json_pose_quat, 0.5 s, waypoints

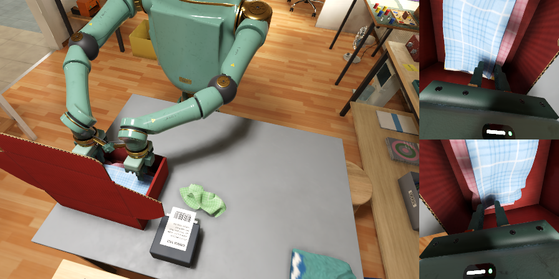R 632 -121 66, 8 1 -100, 99 13 8, 24. L 612 46 68, 10 1 -100, -99 -12 -10, 24. Base. Camera 920 361 784, -59 -17 -79, -35 93 6
{"right": {"position": [0.632, -0.121, 0.066], "rotation": [0.030, 0.659, 0.751, 0.030], "gripper": 0.024}, "left": {"position": [0.612, 0.046, 0.068], "rotation": [0.036, -0.748, 0.662, -0.034], "gripper": 0.024}, "base": [0.000, 0.000, 0.000]}

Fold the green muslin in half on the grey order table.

{"right": {"position": [0.617, -0.123, 0.070], "rotation": [0.020, 0.659, 0.752, 0.021]}, "left": {"position": [0.597, 0.044, 0.071], "rotation": [0.023, -0.749, 0.662, -0.022]}}
